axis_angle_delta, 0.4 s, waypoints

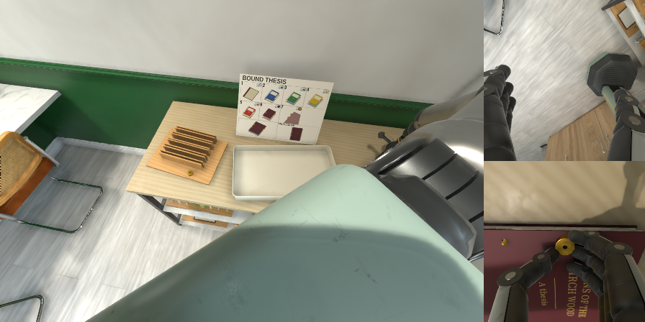R 147 -802 830, 0 0 -100, 1 -100 0, 14, tips 0 -15 144, 23 14 146, 0 17 146, -23 9 144. L 389 577 1132, 0 0 -100, 0 -100 0, 126, tips 0 76 145, 23 -74 147, 0 -74 147, -23 -74 147. Base. Head -32 58. Camera 112 -38 1553, 45 -27 -85, -52 -85 0

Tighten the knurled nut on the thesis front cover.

right position: 0.0 -0.1 0.4; rotation: 0.01 -0.02 1.00 3.3; gripper: 1.6; thumb: 0.0 0.0 -0.1; index: 0.0 0.1 0.0; middle: 0.0 0.1 0.0; ring: 0.0 0.0 -0.1
left position: 0.0 0.0 0.0; rotation: -0.70 -0.72 0.01 0.1
base: 0.0 0.0 0.0
head: 0.1 0.0
